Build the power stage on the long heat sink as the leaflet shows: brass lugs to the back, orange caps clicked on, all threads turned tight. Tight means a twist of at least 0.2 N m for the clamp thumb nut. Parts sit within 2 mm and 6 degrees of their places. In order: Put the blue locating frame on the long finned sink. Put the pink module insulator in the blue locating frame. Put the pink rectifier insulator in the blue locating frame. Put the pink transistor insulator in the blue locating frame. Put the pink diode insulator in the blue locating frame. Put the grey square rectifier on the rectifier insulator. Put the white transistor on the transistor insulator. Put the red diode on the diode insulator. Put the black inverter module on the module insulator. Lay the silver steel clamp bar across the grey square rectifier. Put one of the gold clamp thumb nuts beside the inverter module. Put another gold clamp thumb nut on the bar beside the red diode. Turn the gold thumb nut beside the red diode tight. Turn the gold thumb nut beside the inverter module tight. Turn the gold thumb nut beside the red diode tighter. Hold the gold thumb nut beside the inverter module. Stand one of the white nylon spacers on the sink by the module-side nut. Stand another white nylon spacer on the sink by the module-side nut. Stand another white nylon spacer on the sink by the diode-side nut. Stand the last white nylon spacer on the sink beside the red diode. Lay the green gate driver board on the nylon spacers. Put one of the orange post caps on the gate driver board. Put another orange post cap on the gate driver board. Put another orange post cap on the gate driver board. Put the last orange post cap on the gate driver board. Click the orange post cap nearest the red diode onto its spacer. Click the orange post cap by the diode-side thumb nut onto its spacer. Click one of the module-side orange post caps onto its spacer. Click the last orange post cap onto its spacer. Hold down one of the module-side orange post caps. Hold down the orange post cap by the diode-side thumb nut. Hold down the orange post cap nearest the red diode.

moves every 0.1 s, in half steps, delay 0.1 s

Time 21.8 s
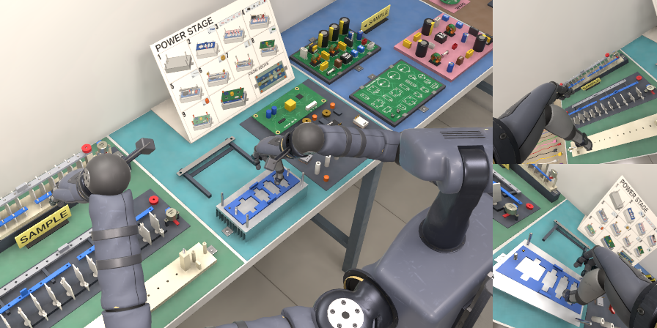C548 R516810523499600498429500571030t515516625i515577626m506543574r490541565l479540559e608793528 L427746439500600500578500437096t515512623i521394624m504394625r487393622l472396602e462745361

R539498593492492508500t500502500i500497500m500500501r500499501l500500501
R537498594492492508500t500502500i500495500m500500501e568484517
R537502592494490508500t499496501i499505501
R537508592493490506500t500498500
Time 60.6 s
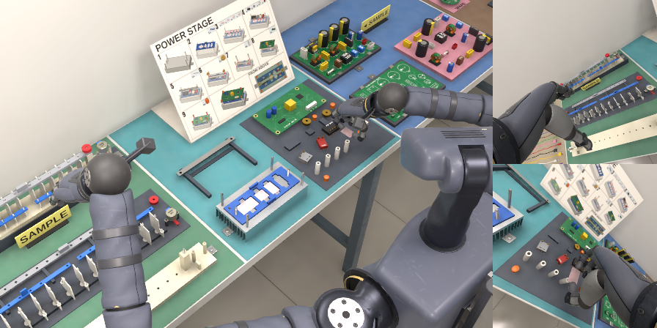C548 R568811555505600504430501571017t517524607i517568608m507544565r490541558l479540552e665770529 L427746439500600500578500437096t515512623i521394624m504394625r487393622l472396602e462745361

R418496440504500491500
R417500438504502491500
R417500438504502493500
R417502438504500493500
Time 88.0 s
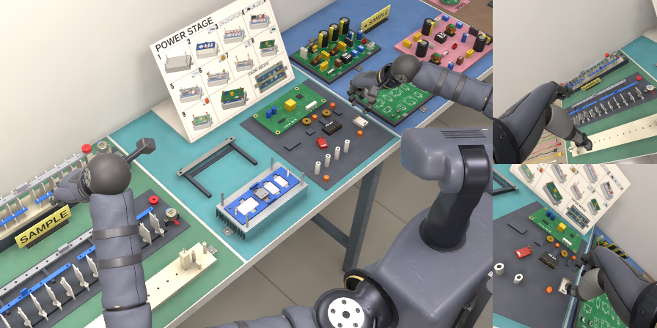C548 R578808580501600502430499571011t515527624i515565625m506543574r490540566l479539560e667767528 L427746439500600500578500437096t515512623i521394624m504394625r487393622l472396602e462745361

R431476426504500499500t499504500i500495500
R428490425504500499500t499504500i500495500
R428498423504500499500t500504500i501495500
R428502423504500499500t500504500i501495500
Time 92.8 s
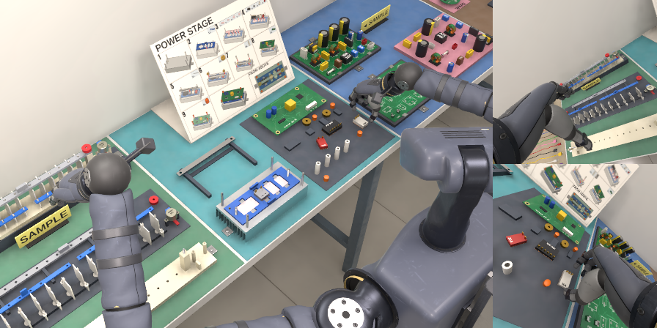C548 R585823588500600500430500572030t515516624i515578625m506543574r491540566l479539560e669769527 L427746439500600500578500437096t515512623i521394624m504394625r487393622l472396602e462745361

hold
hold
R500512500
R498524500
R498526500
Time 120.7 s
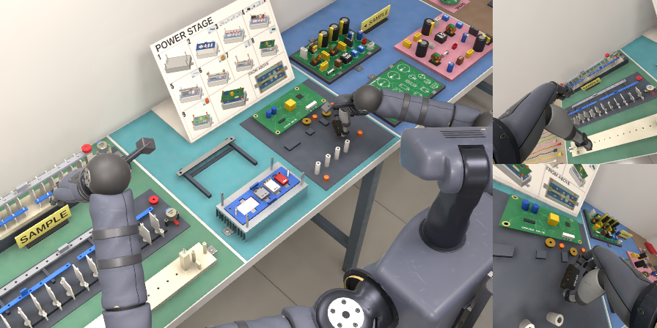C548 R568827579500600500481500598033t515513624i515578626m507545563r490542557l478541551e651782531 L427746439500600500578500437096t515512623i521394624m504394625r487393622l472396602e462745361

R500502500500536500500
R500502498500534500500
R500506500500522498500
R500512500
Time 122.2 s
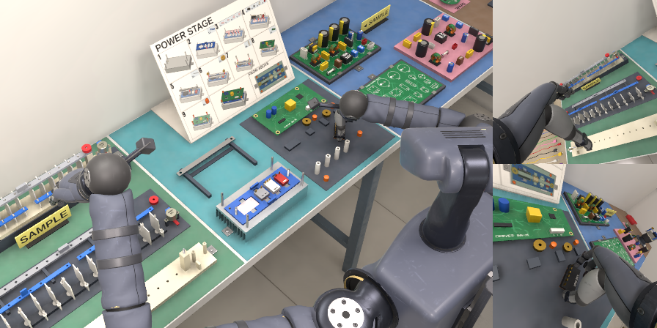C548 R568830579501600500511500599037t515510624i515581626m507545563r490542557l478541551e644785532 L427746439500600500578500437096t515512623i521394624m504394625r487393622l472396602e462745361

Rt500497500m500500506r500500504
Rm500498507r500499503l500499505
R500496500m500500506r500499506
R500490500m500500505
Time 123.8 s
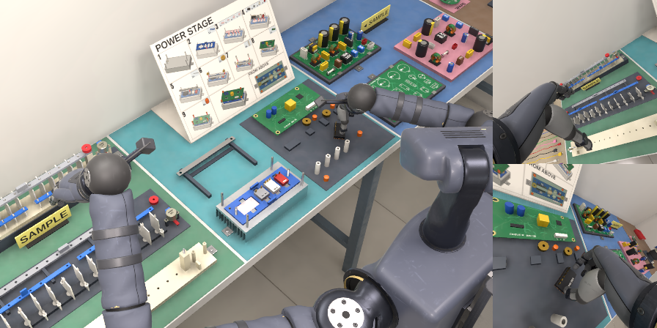C548 R568824579501600500487500599024t515520624i515574625m507544574r490540566l479539559e649781532 L427746439500600500578500437096t515512623i521394624m504394625r487393622l472396602e462745361

R500498500500462500500t500499500i500501500
R502498500500464500500r500500501
R500498500500464500500
R500500500499464502500
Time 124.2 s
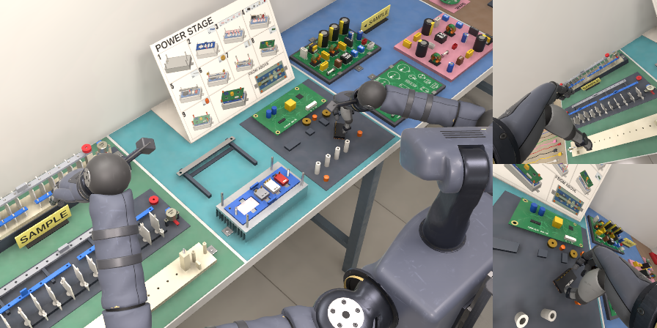C548 R568824579501600501461500592025t515519624i515574625m507544574r490540566l479539559e655779531 L427746439500600500578500437096t515512623i521394624m504394625r487393622l472396602e462745361

R500498500499464502500
R500498500500464500500e518482498
R500498500500462500500
R500498500500462500500
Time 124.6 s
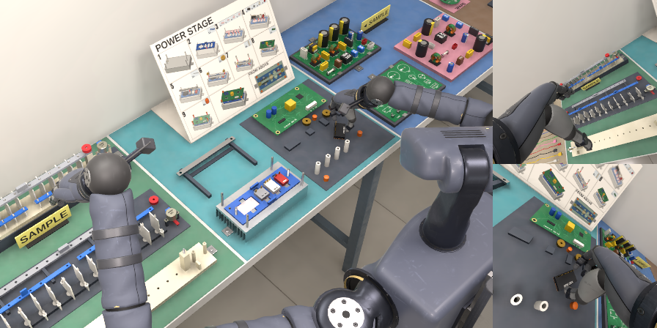C548 R568824579501600500437500578025t515519624i515575625m507544574r490540566l479539559e659776530 L427746439500600500578500437096t515512623i521394624m504394625r487393622l472396602e462745361

R500500500500464500500
R500500500500464500500
R500500500500464500500
R500498500500462500500
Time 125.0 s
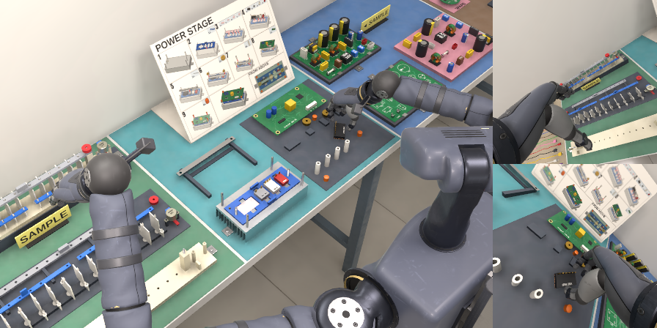C548 R568824579501600501419500558025t515519624i515575625m507544574r490540566l479539559e660774530 L427746439500600500578500437096t515512623i521394624m504394625r487393622l472396602e462745361

R500498500500462500500
R498500500500464500500
R498500500500464500500
R500500500500462500500
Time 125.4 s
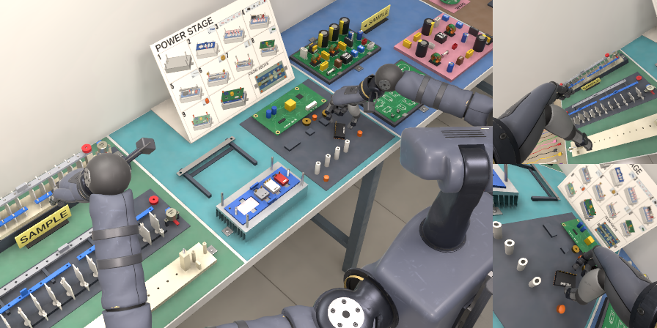C548 R568824579501600501406501534025t515519624i515575625m507544574r490540566l479539559e658775530 L427746439500600500578500437096t515512623i521394624m504394625r487393622l472396602e462745361

R500500500500462500500
R500500500500466500500
R500500500500478500500
hold
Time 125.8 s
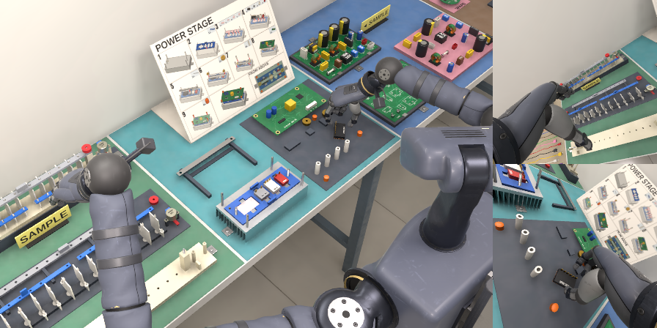C548 R568824579500600501401500512025t515519624i515575625m507544574r490540566l479539559e655776531 L427746439500600500578500437096t515512623i521394624m504394625r487393622l472396602e462745361

hold
hold
R500512498
R501524498
R501526498498500500500
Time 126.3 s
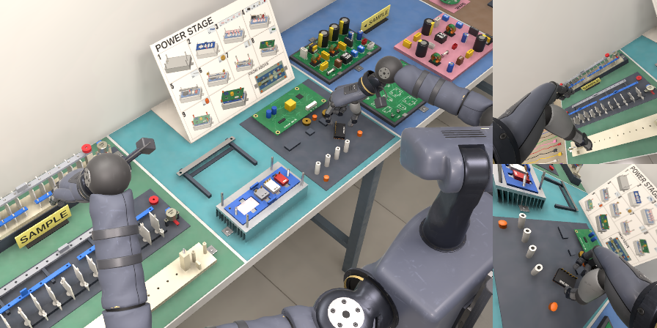C548 R568825579500600501401500511025t515519624i515575625m507544574r490540566l479539559e655777531 L427746439500600500578500437096t515512623i521394624m504394625r487393622l472396602e462745361

R502520500
R500514500
R500510498
R500506498500502500500
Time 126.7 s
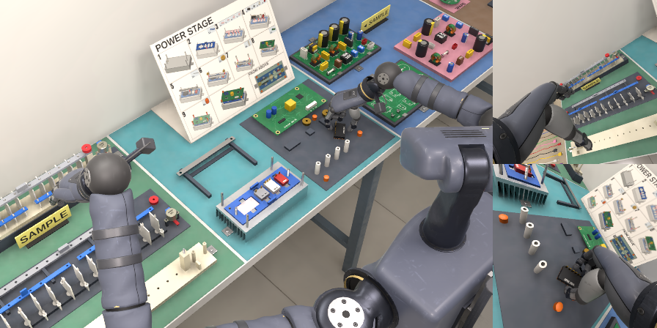C548 R568829579500600500401500511025t515519624i515575625m507544574r490540566l479539559e655778531 L427746439500600500578500437096t515512623i521394624m504394625r487393622l472396602e462745361

hold
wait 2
Rt500504500i500496500
hold
Rt500504500i500496500
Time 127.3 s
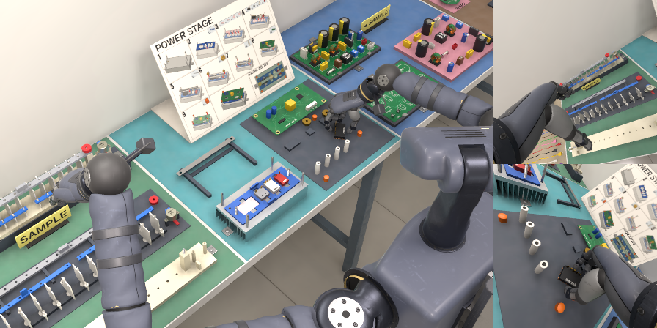C548 R568830578500600500401500512024t515519624i515574625m507544574r490540566l479539559e655778531 L427746439500600500578500437096t515512623i521394624m504394625r487393622l472396602e462745361

Rt500503500i500496500
Rt500503500i500496500
Rt500503500i500496500
Rt500499500i499500500
Rt500503499i500496499r500500499
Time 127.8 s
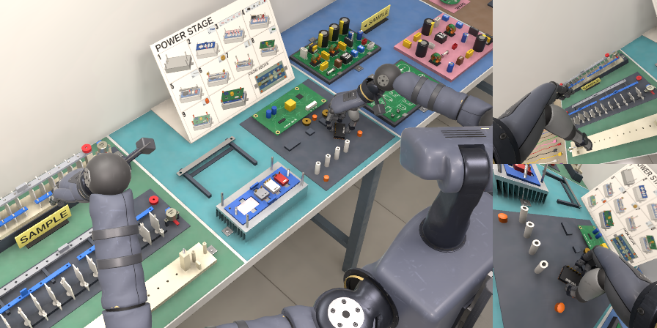C548 R568830578500600500401500512017t515524624i515569626m507544574r490540566l479539559e655778531 L427746439500600500578500437096t515512623i521394624m504394625r487393622l472396602e462745361

Rt501508499i501492498m500500497r500500497l500500497
Rt501509499i502490498l501500497
R500492500t500509498i501491498m500500497r500500497
R500480500t501509498i501490498m500500497r500500497l501501498
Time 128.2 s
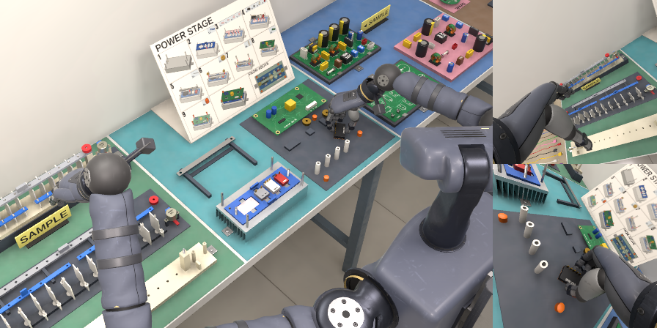C548 R568830578500600500401500512016t515525624i516567625m507544571r490540564l479539557e655778531 L427746439500600500578500437096t515512623i521394624m504394625r487393622l472396602e462745361

R498460499t501510498m500500497l500500498
R497442495500502500500m500500497r500500497l500500498e506474507
R488426484500508502500m500500497r500500497l500500498
R474418469502516501500
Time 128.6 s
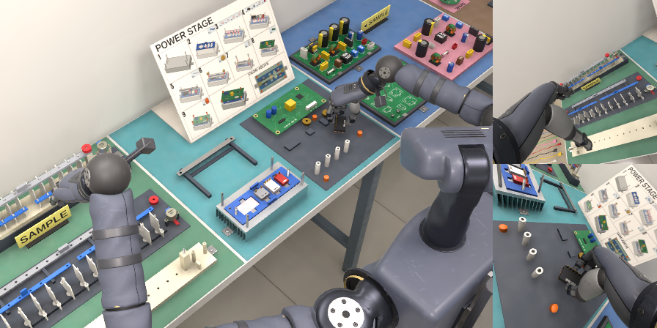C548 R567818577500600500401500515015t515525624i515567625m507544567r491540560l479540554e657773532 L427746439500600500578500437096t515512623i521394624m504394625r487393622l472396602e462745361

R457424451502518501500m500500497r500501497l500501498
R445444435502520501500
R437466425502520501500
R431484420502520501500m500501498r499501499l500501499
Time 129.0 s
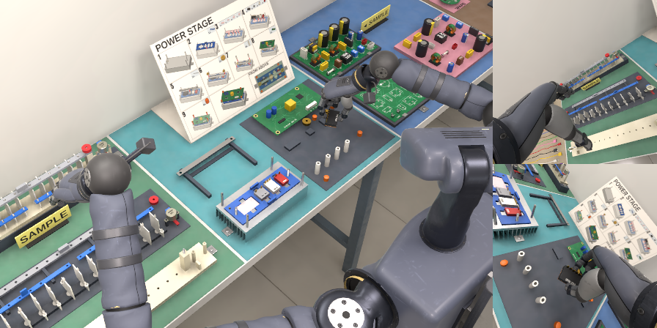C548 R558807567499600502404498527015t515525624i515567625m507544564r491541557l479541552e656771533 L427746439500600500578500437096t515512623i521394624m504394625r487393622l472396602e462745361

R429496418500520502500
R428500416500520502500
R428498416503520503500r500501499
R429500418503520503500
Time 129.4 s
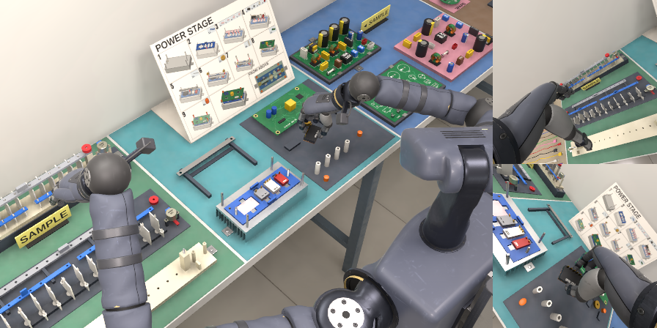C548 R543805549498600504409497540016t515525624i515567625m507545563r490542557l478542552e646774535 L427746439500600500578500437096t515512623i521394624m504394625r487393622l472396602e462745361

R431500418502520501500e413518507
R431500418502520501500e404516503
R429498418502520501500e396516496
R428500416502520501500
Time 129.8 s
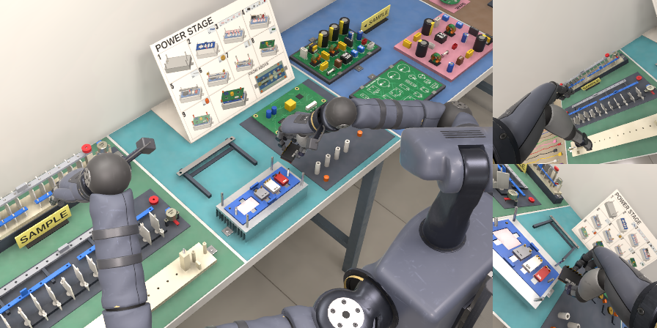C548 R526805530497600507417494555016t515525624i515567625m507545563r490542556l478542551e623780536 L427746439500600500578500437096t515512623i521394624m504394625r487393622l472396602e462745361

R428500416502520501500
R431502418502520501500
R434506421502520501500
R437514427502520501500e401508458
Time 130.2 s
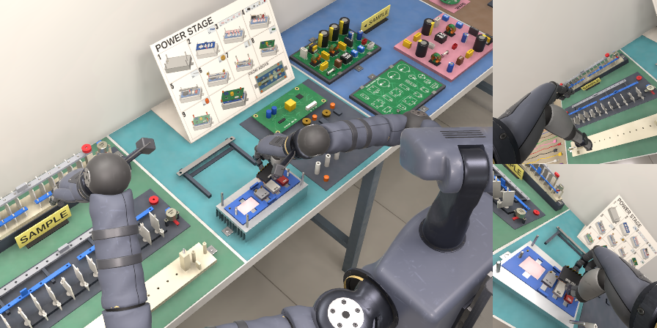C548 R511806513498600509426492567016t515525624i515567625m507545563r490542556l478542551e599783530 L427746439500600500578500437096t515512623i521394624m504394625r487393622l472396602e462745361

R448526436502516501500
R463536456
R479540472500504500500
R491532488
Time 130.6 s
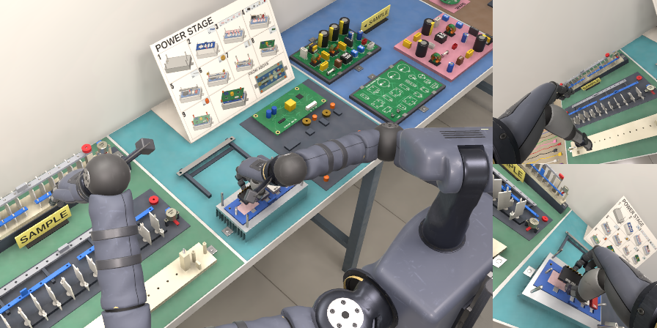C548 R503812503498599510431491572016t515525624i515567625m507545563r490542556l478542551e588785523 L427746439500600500578500437096t515512623i521394624m504394625r487393622l472396602e462745361

R499522496
hold
R500502500
R500500500
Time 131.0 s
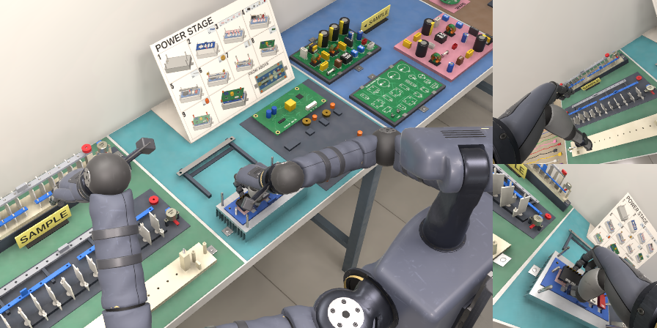C548 R502816502498599510432491572016t515525624i515567625m507545563r490542556l478542551e587788522 L427746439500600500578500437096t515512623i521394624m504394625r487393622l472396602e462745361

hold
R502502500500498500500
R502508500
R502512501500498500500
R502510501
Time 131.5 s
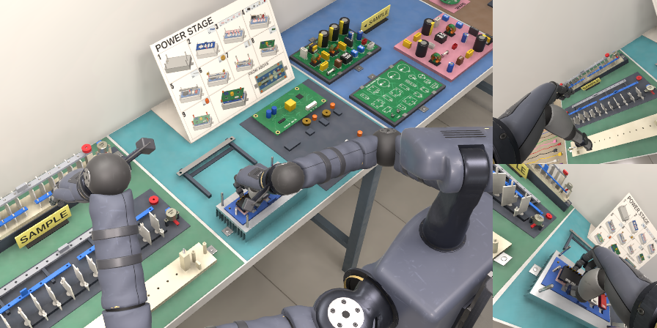C548 R502817502498599510431491572016t515525624i515567625m507545563r490542556l478542551e588788522 L427746439500600500578500437096t515512623i521394624m504394625r487393622l472396602e462745361

R500506498
R497504497
R497502497497500503500
R500500500493500506500
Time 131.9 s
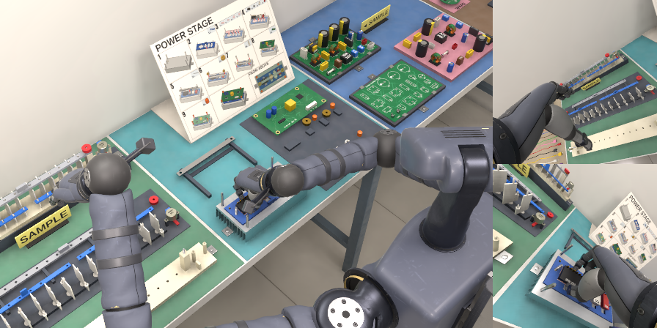C548 R502818501497600509431491572016t515525624i515567625m507545563r490542556l478542551e588789521 L427746439500600500578500437096t515512623i521394624m504394625r487393622l472396602e462745361

R504500501494500508500
R506500501
R504500499496500499500
R500500500493500496500
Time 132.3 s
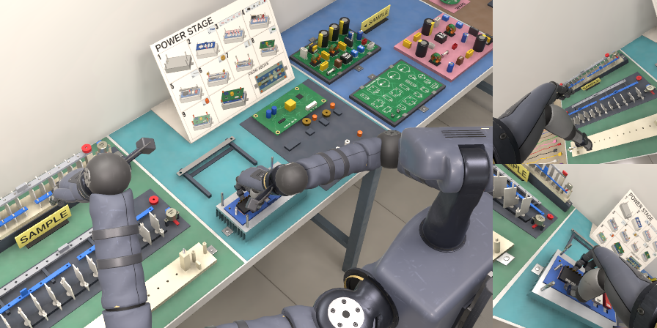C548 R502818501494600506431492572016t515525624i515567625m507545563r490542556l478542551e590790522 L427746439500600500578500437096t515512623i521394624m504394625r487393622l472396602e462745361

R498502500492500492500
R499500502491500490500
R499498502492498494500
R499500504495500497500e499492504
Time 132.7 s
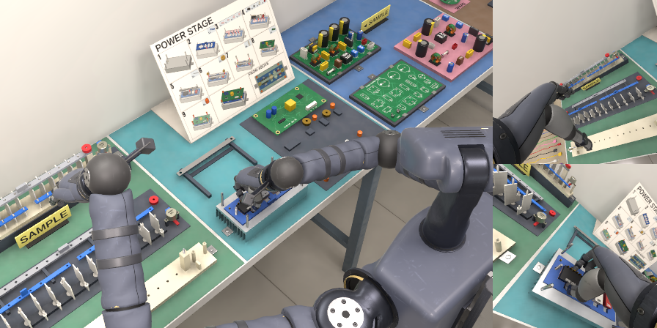C548 R502818502500600499430500572016t515525624i515567625m507545563r490542556l478542551e589790522 L427746439500600500578500437096t515512623i521394624m504394625r487393622l472396602e462745361

R499500504
hold
hold
hold
